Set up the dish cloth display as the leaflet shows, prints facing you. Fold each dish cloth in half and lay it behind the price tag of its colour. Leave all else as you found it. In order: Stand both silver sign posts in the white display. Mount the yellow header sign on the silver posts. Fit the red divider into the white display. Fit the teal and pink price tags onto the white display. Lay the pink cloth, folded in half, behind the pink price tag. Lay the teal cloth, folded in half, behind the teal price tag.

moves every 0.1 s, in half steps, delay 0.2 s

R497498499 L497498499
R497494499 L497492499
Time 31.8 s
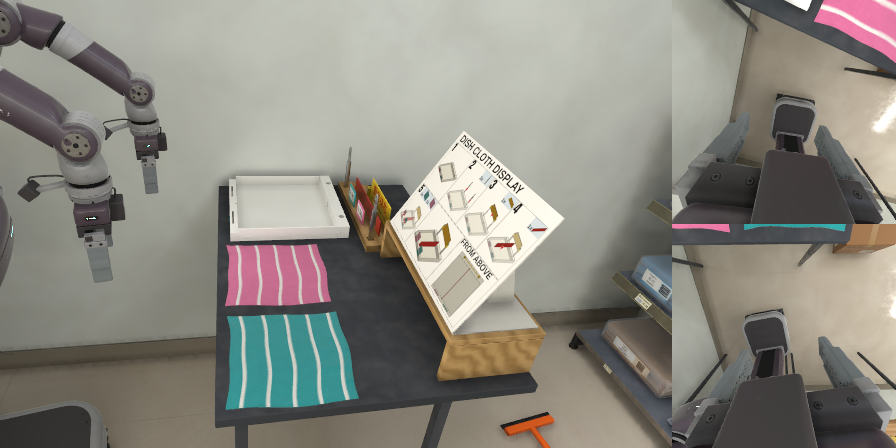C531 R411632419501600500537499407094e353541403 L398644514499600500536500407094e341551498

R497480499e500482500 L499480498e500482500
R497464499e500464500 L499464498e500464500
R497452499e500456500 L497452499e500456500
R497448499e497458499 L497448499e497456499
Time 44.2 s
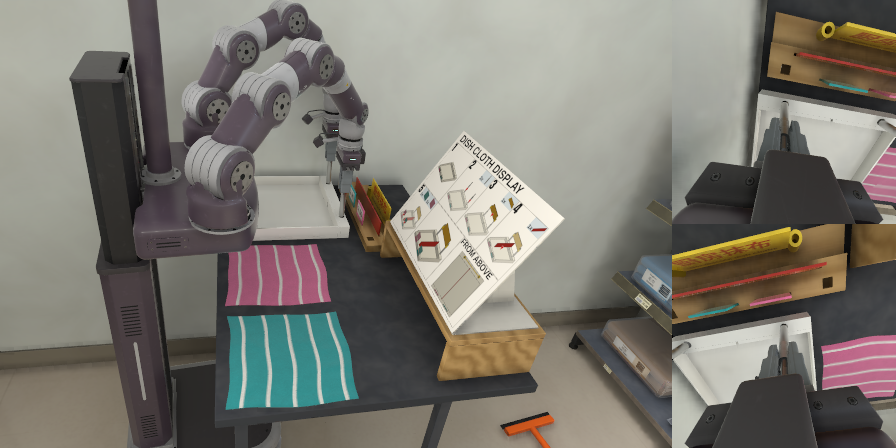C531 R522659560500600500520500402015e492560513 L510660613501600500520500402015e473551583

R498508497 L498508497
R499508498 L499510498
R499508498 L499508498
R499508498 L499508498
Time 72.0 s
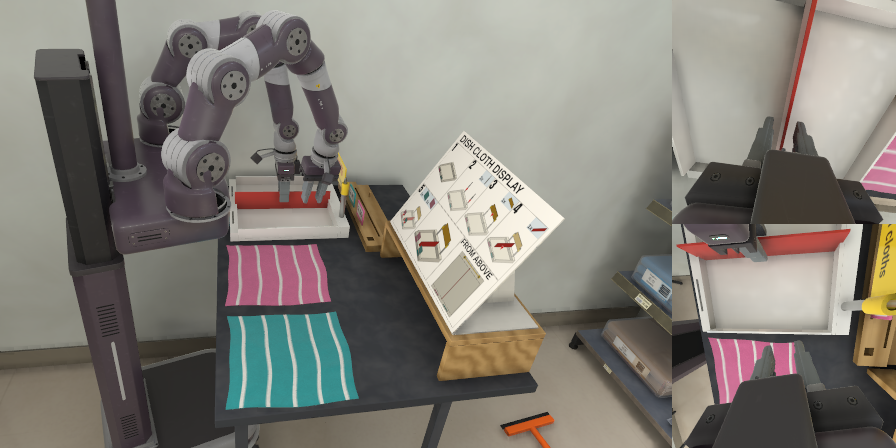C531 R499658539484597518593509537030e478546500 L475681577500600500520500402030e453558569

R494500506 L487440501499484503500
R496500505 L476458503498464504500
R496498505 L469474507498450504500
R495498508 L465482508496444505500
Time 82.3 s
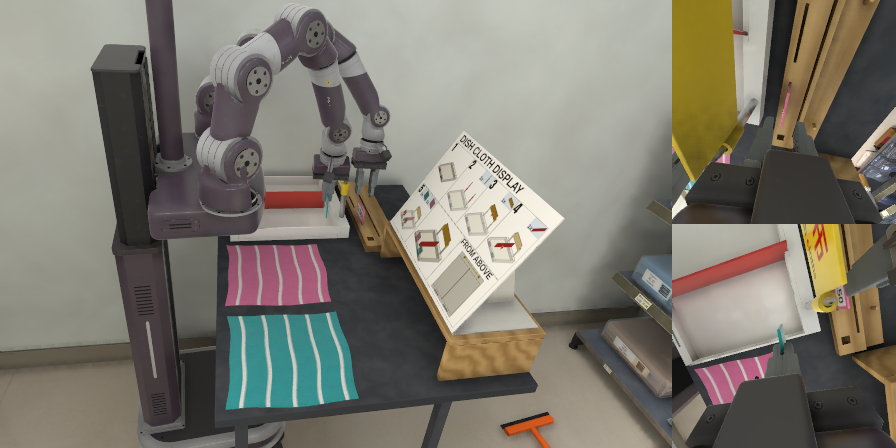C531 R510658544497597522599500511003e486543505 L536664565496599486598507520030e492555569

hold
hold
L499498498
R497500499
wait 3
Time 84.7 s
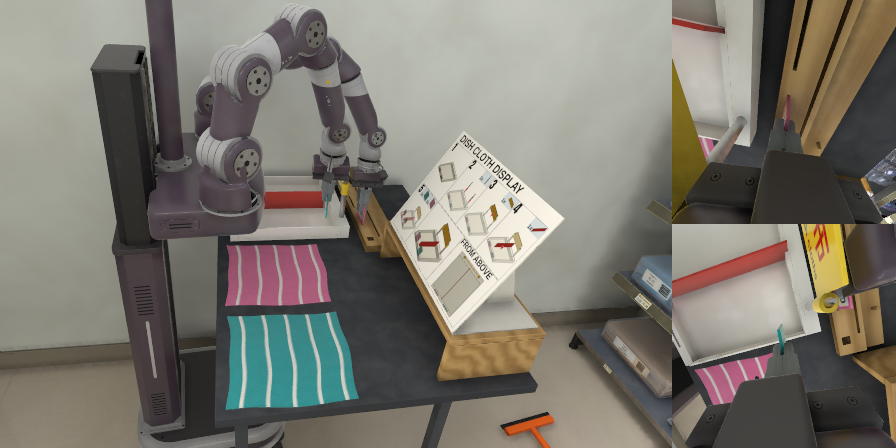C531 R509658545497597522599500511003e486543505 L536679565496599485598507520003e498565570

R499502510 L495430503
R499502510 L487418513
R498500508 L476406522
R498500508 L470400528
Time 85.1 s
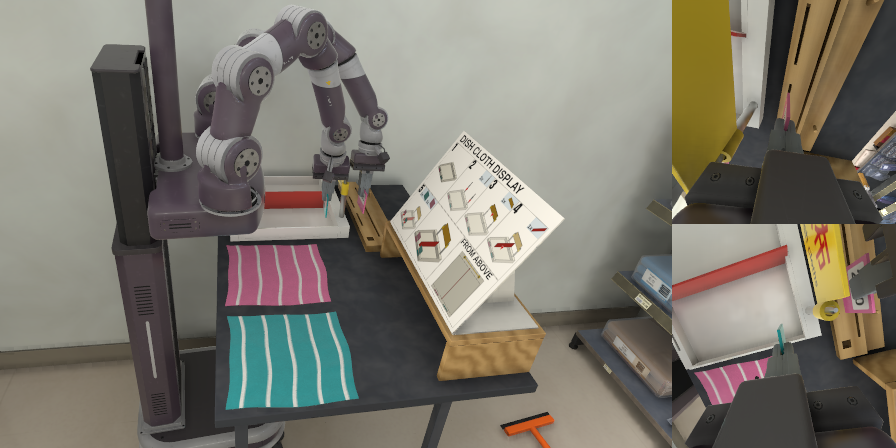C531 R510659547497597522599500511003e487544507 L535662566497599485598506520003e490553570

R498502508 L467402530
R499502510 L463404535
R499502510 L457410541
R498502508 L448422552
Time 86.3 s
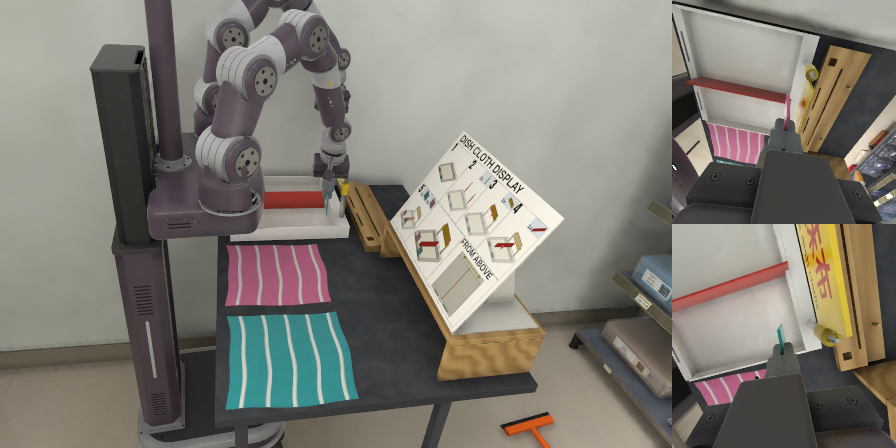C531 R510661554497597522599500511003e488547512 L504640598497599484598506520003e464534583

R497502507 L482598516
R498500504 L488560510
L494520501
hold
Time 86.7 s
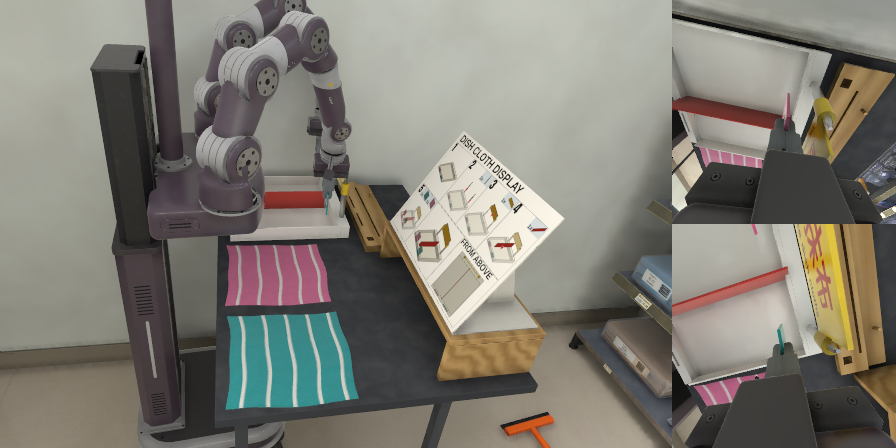C531 R510662556497597522599500511003e488548513 L501659602497599485598506520003e472543590

hold
hold
hold
hold
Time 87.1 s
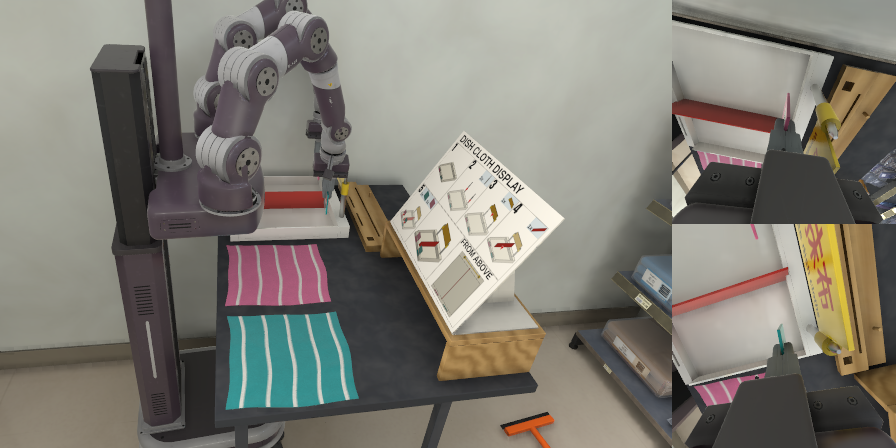C531 R510662556497597522599500511003e488548513 L501660601497599485598506520003e472543591

R499498498 L501500497
hold
hold
hold
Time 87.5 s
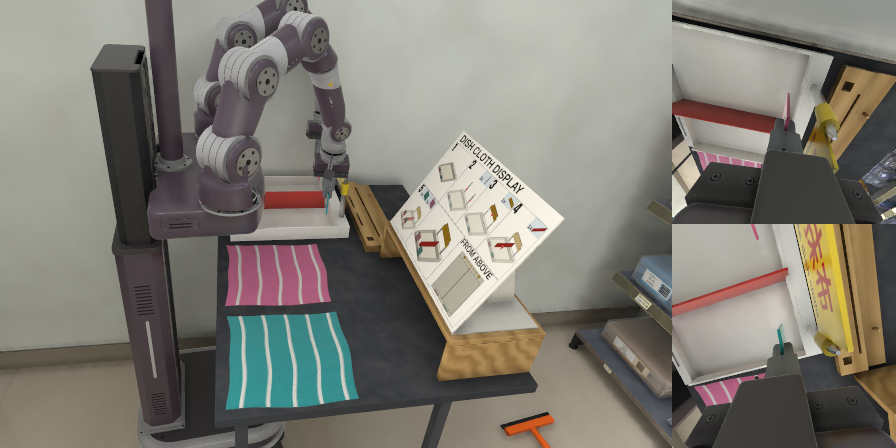C531 R510662556497597522599500511003e488548513 L501660602497599485598506520003e472544591

B497500501
B489499502
B476497504
B464496507
B454494509
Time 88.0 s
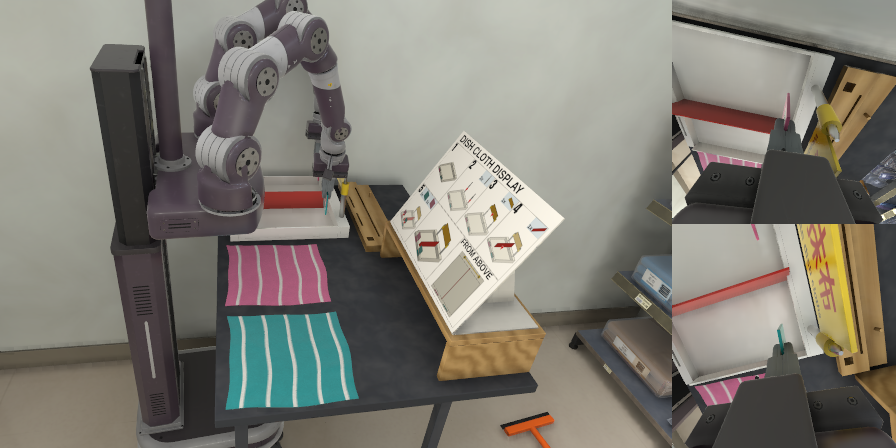C531 R508662555497597522599501511003e483547512 L498660601496599485598507520003e467543589

L493494497 B446493510
B439493512
B438493512
B437492512
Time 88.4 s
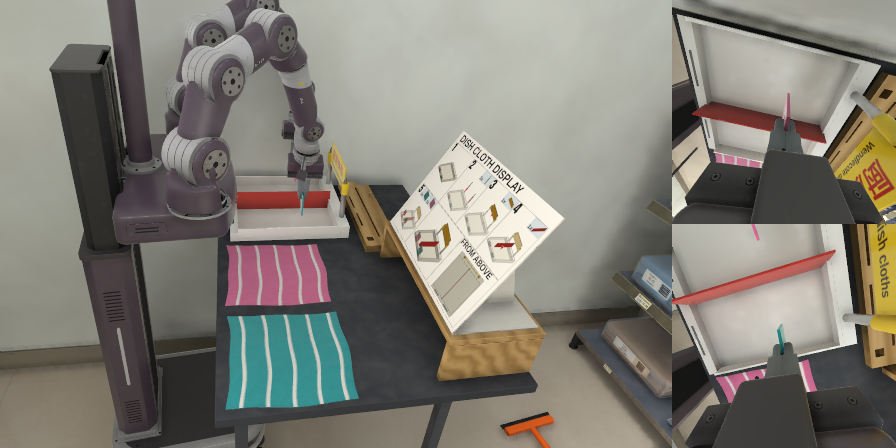C531 R489661550497597522599500513003e468547506 L479660595497599485597506523003e450543583

B439493512
B444494511
B452494510
B461495508
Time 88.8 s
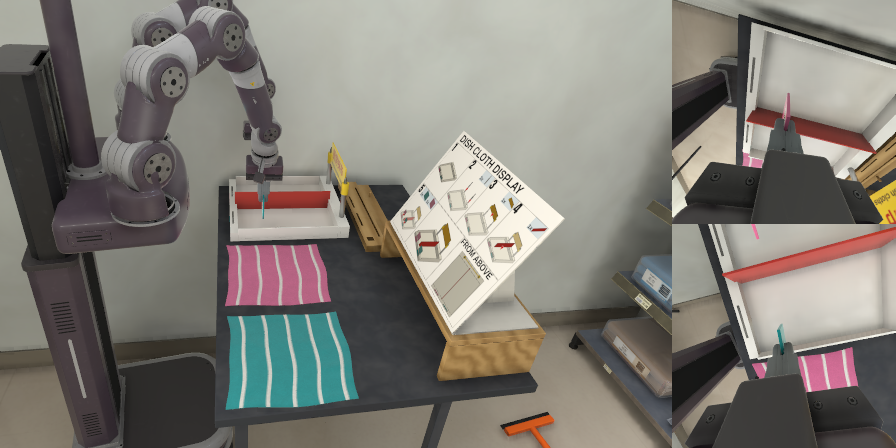C531 R459661540496597522598500517003e438548495 L447660585498599485596506527003e417544572

B472497505
B484498503
hold
hold
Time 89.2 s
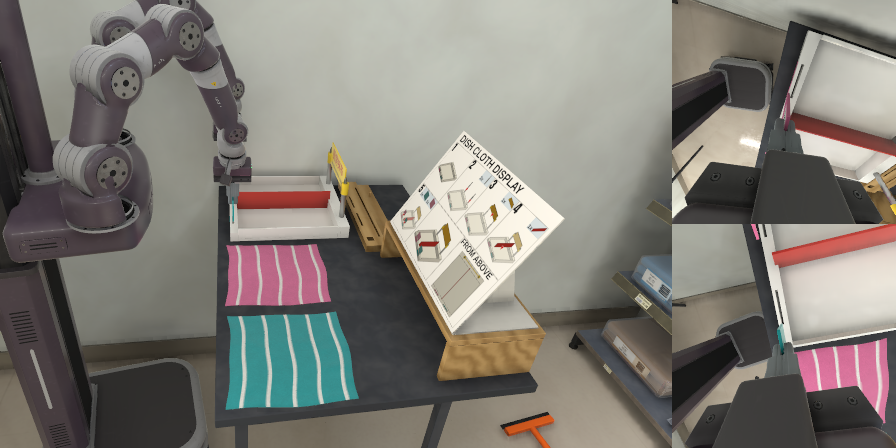C531 R445661535496597522598500519003e427548491 L432659580499599485596506529003e405544567

hold
hold
hold
R490510525 L498516515502506496500
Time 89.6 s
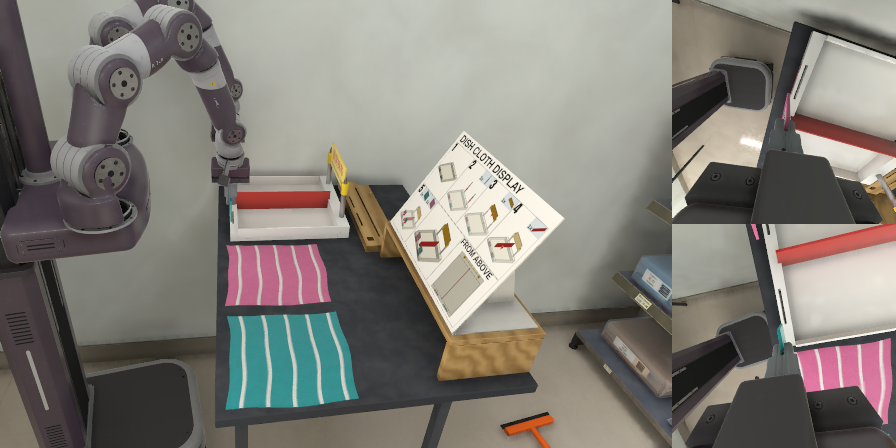C531 R445662535495597522598501520003e426548490 L432660580498599485596506529003e404544566

R488526557 L502540537503510493500
R491534572 L504550547502512492500
R490530567 L504546545502512492500
R491518539502500499500 L500526523
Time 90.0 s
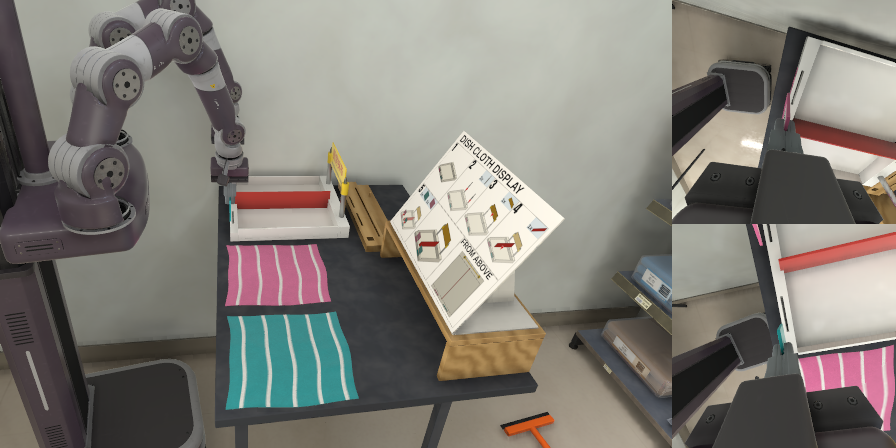C531 R443665543495598521598500520003e426553498 L432666585500599486597503524003e405549572

L498504504
hold
R500496496 L500496496502500499500
hold
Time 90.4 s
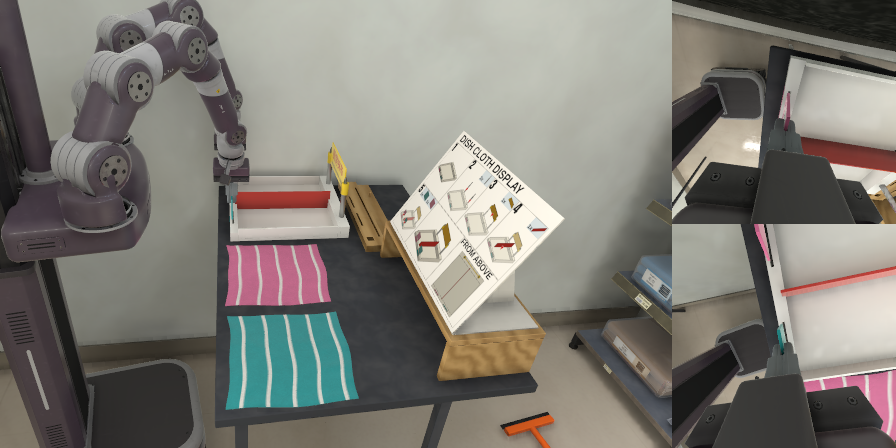C531 R442669551496598522598500520003e426556502 L432671590503599486598500520003e406552575

R500500500
hold
L498498497
hold
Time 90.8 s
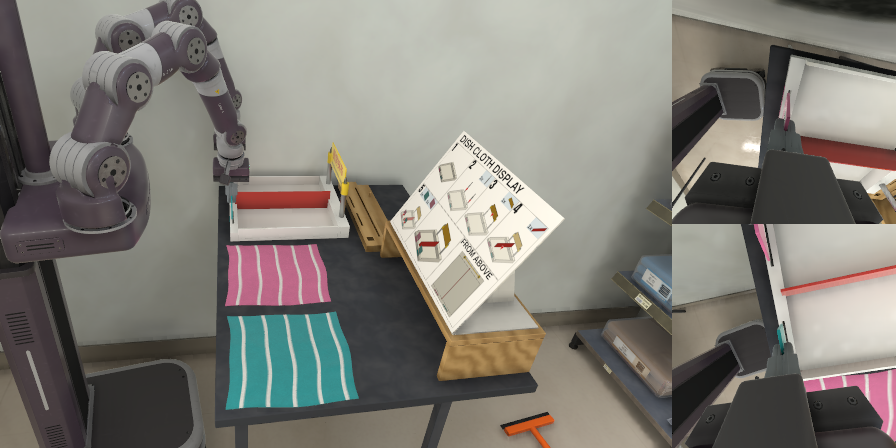C531 R442669550496597522598500520003e426557502 L432671590503599487598500520003e406552575

R500496496
hold
hold
hold
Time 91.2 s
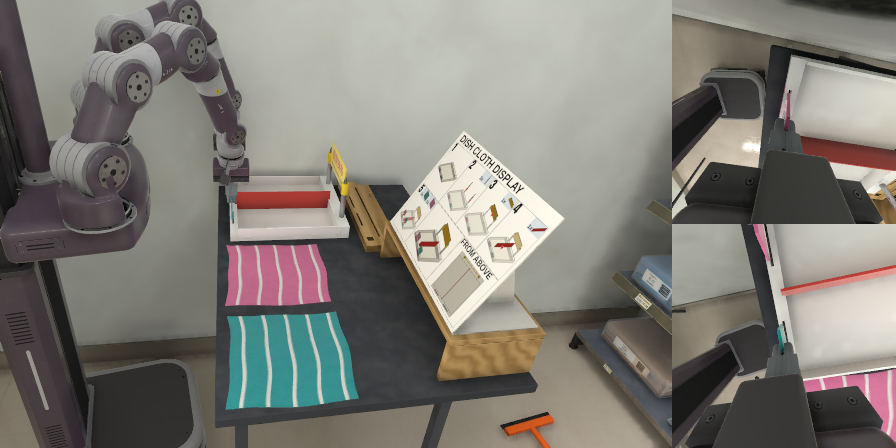C531 R442669550496597522598500520003e426556501 L432671590503599487598500520003e406552575

R501502497 L501500497
R501506497 L502504496
R500508500502500499500 L502506496498500501500
R501508502 L502508496
R501508502 L501508497
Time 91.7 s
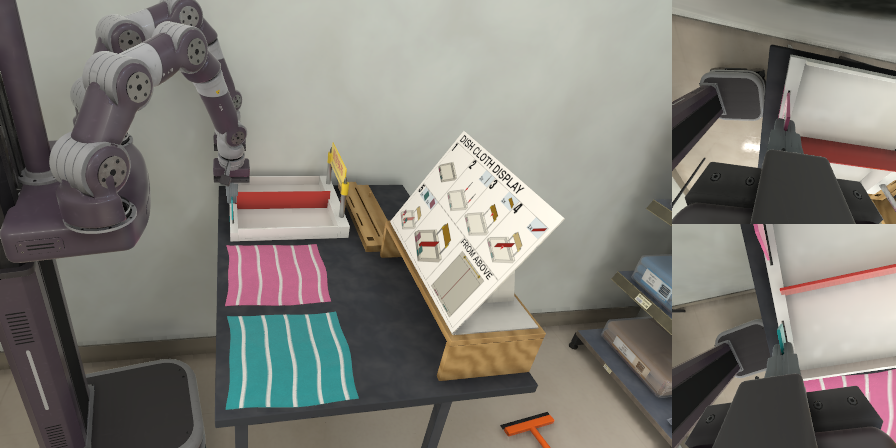C531 R442669550496597522598500520003e426557502 L433671590503599487598500520003e406553575

R500510500 L501508497
R499510498 L499508498
R498510497 L499510498
R498510497 L498510497
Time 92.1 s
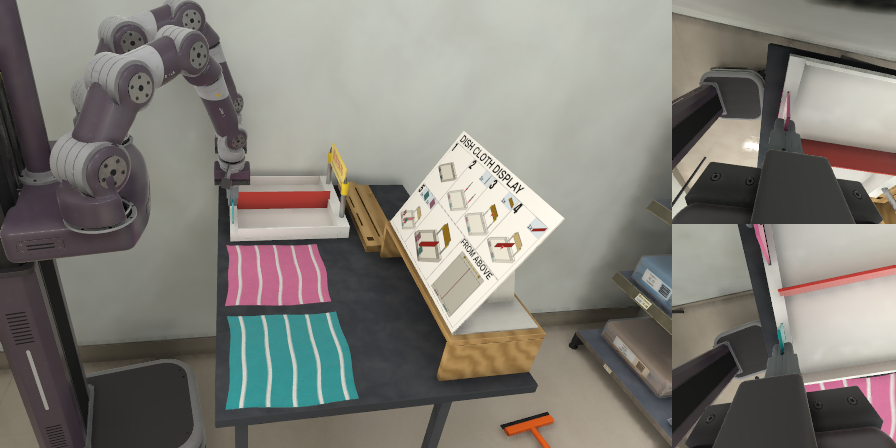C531 R443672551496597522598500520003e427559503 L433674589502599486598500520003e408555576

R499508498 L498508497
R501508497 L498508497
R501510497 L499508498
R499510498 L499510498
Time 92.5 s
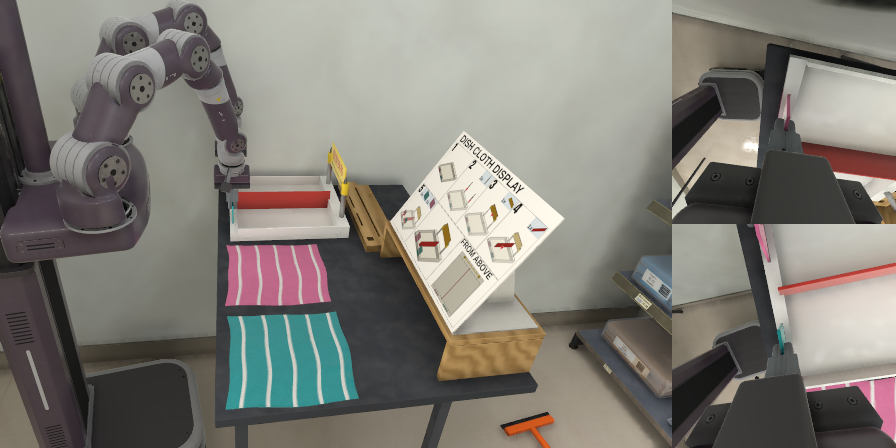C531 R443674551496597523598499520003e427561503 L433676589503599486598500520003e408557577

R499510498 L499510498
R498508497 L498508497
R498508497502500499500 L498508497501500502500
R498508497 L499506498
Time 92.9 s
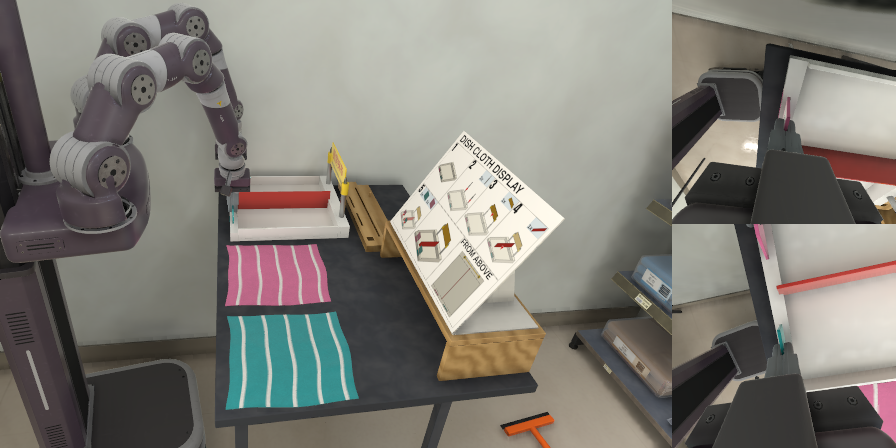C531 R443677551496597522598499520003e428563504 L433679589503599486598500520003e409559577

R499498498 L499498498500500500500
hold
hold
hold
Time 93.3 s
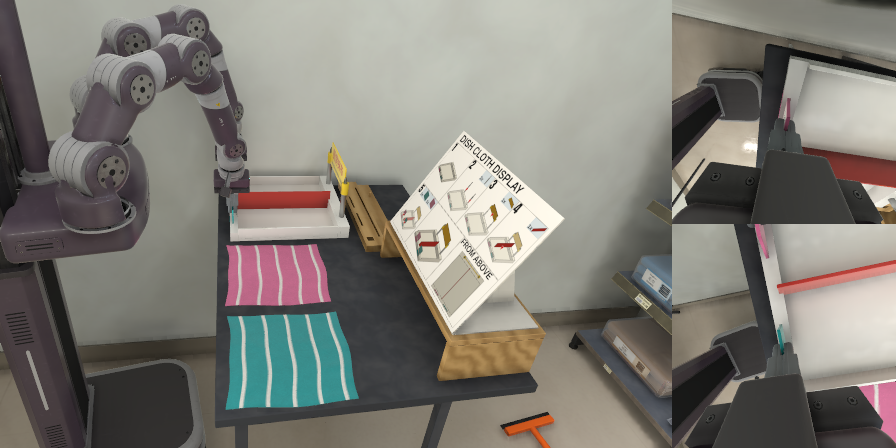C531 R443677551496597523598499520003e427563504 L433679590503599486598500520003e410559578

hold
hold
R501498497500500500537 L499498498500500500537
hold
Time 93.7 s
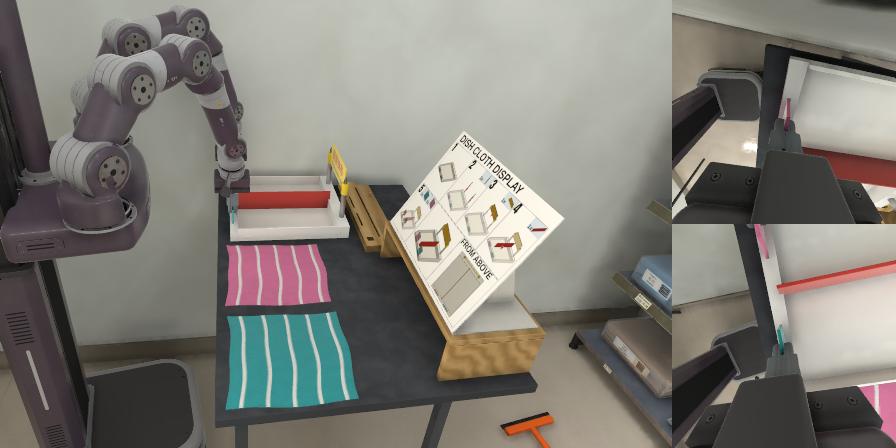C531 R443677551496597523598499520003e427563504 L433679590502599486598500520003e410559578

R499498498
hold
R498496497 L500496496
R500472496 L500472496
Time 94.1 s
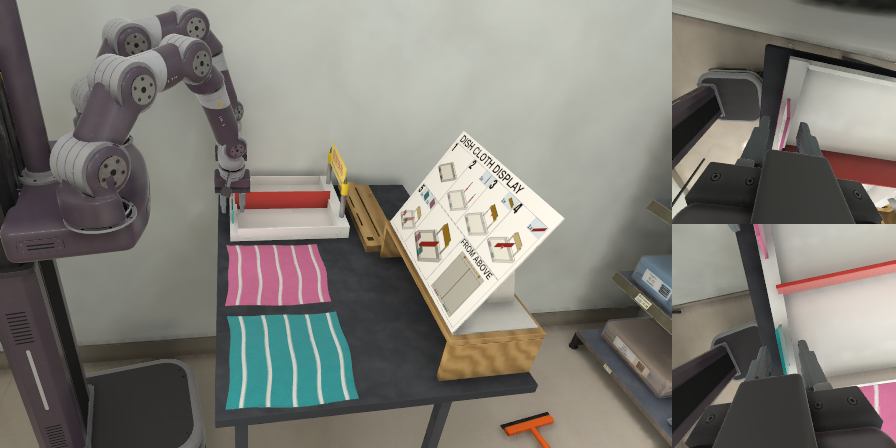C531 R443677551496597523598499520040e428563504 L433679590502599486598501520040e410559578

R503444493 L501442494500502500500
R509446480499518503500 L507444481500518500500
R516466466499540506500 L515464467501540497500
R525482456500554507500 L524482459501554497500
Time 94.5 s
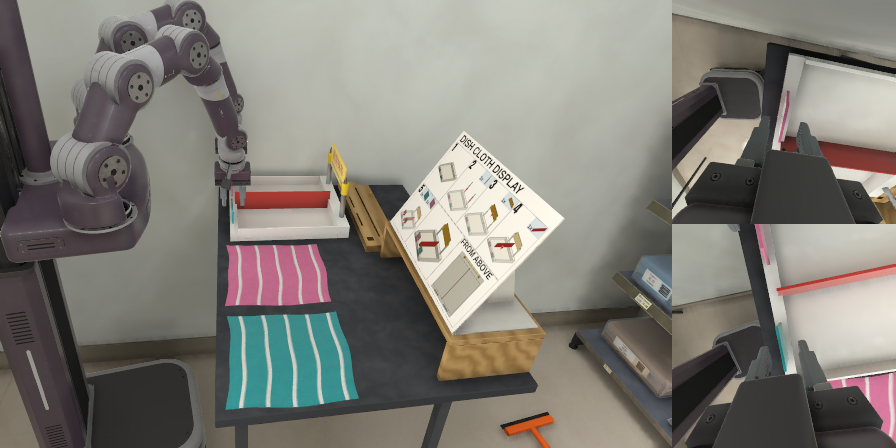C531 R443670550497597523598499518040e427558502 L433672589502599486598500518040e408554575

R530490450500558507500 L527490457501558497500
R530494446497560507500 L528494454500560496500
R527496445497560507500 L525494454500560496500
R528494447499560506500 L525494454500560496500
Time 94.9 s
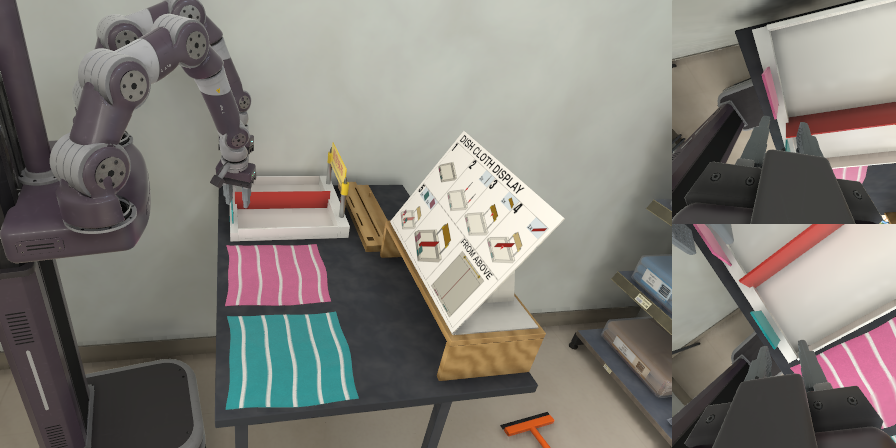C531 R450666539501597523596505472040e429551495 L439668579498599486596498472040e411551567

R528496447497558507500 L525492454501560494500
R527496445497558507500 L527492452501560494500
R527496445499560506500 L528494454500560496500
R528494447499560506500 L526494455500558496500
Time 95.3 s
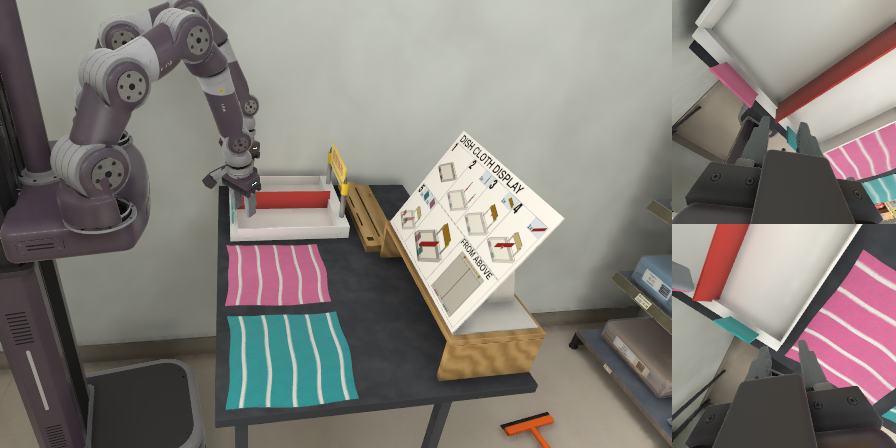C531 R455665529505598521577509437040e431549491 L444667570496599488577495436040e414551562

R528496447497560507500 L525494454500558496500
R527496445497560507500 L528492454500560496500
R525496446497558507500 L526494455500560496500
R525496446497560507500 L525494454500560496500
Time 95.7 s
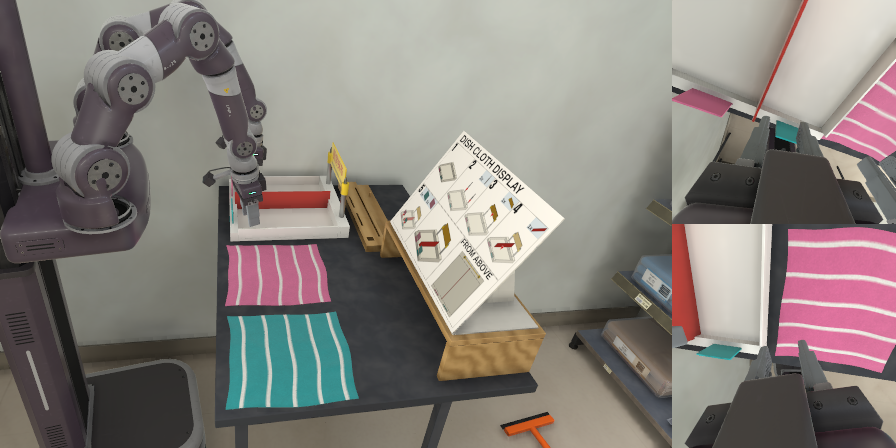C531 R463664516509598516536512407040e436545486 L451666560494599490536493407040e418551553

R525496446499560506500 L526494455501558494500
R525496446499560506500 L527492457501558494500
R527496445497560507500 L526492455500558496500
R527494445497560507500 L526494455500560496500
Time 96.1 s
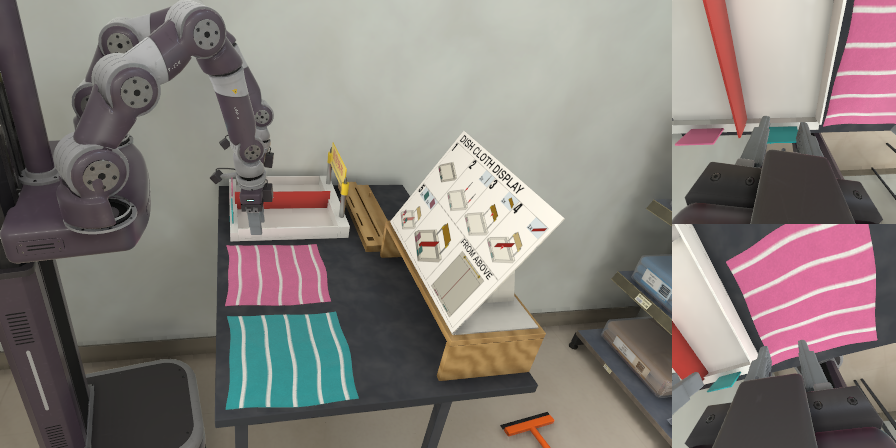C531 R468664505510599511491512401040e441543481 L457665550494600494491493401040e420551546

R526494448497558507500 L526494455501560494500
R525494449499558506500 L526494455501558494500
R525496449499560506500 L528494454500560496500
R525496449497560507500 L527494457500560496500
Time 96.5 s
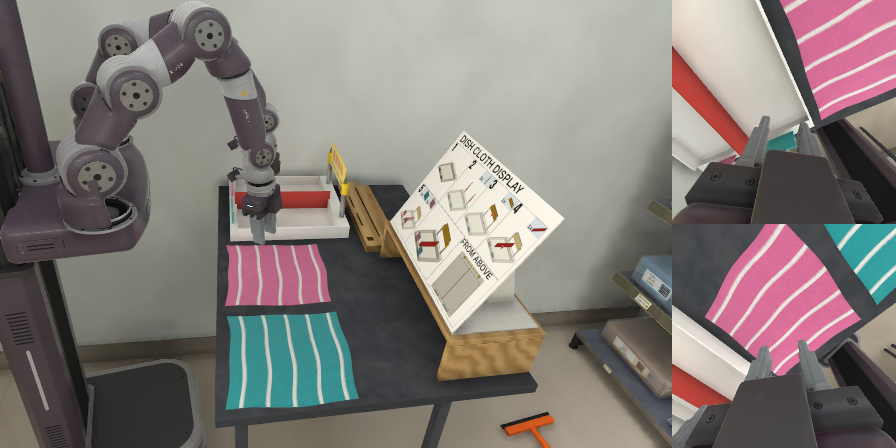C531 R474663494508599506453509412040e444543477 L463664541495600497452495412040e422552541

R526494448498560508500 L527494457500560496500
R524494447498560508500 L529492456501558494500
R525494449497560507500 L526494455501558494500
R525494449497560507500 L526494455500560496500
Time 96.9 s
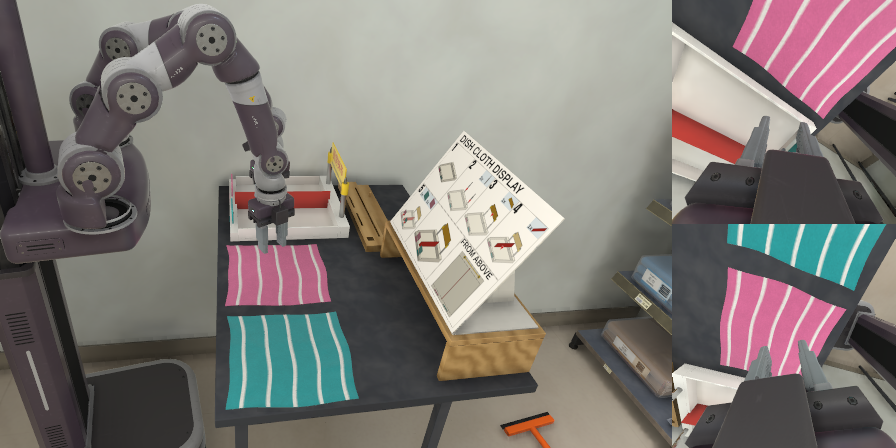C531 R480662483504600503419505442040e447543470 L469663532496600499418496443040e424554535

R524494452497558507500 L527492457500558496500
R515496467498538504500 L517494471501538497500
R503498489498514501500 L504498491499514498500
R498498501499502498500
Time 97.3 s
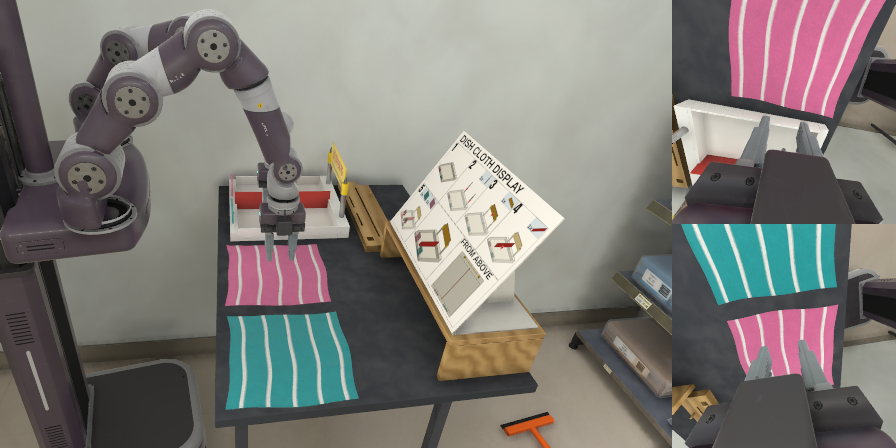C531 R485661472499600501402499482040e451544463 L475662522499600500402499482040e426556529

L497498502
R497498502
hold
hold
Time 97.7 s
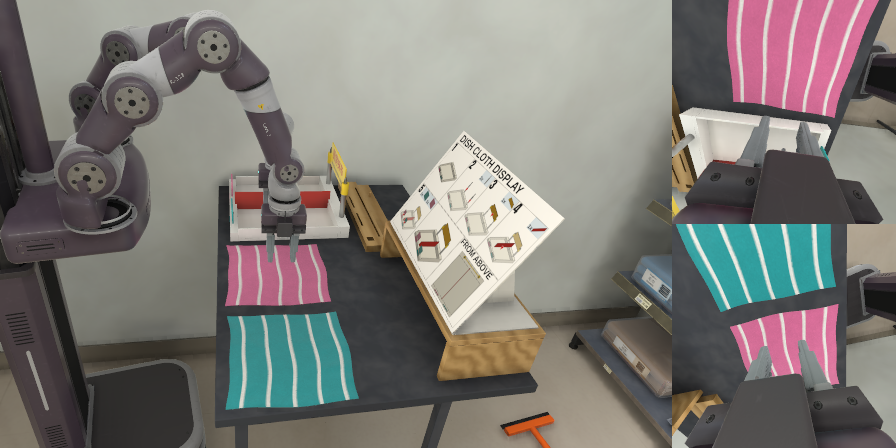C531 R485661472500600500401500484040e452544462 L475662522500600500401500485040e426556528

R495498503 L496498500
hold
hold
L497498502
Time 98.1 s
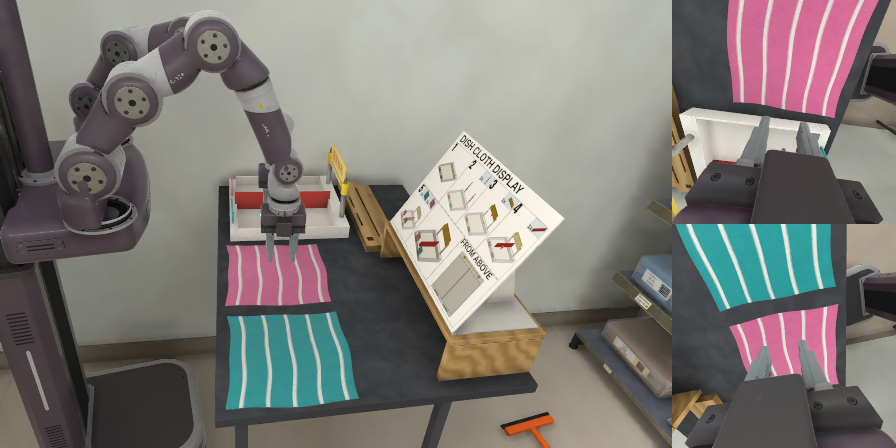C531 R485661472500600500401500484040e451544463 L475662522500600500401500485040e426556528

hold
R498510501 L497510499
R498542501 L497542499
R500570500500498500500 L499570498500498500500
R500582500 L501582497
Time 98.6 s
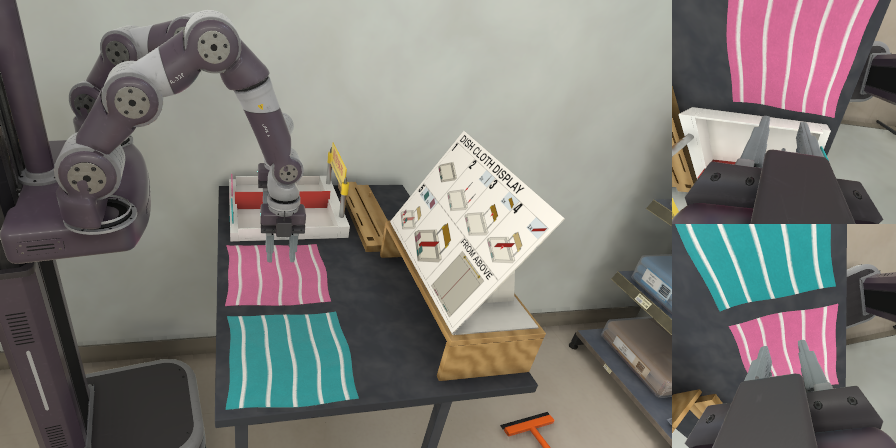C531 R485662472500600500401500484040e452544463 L475663522500600500401500485040e426556528

R500578500500498500500 L498580497
R498564501 L495566496
R497550499 L496550498501498497500
R497538499 L497540499
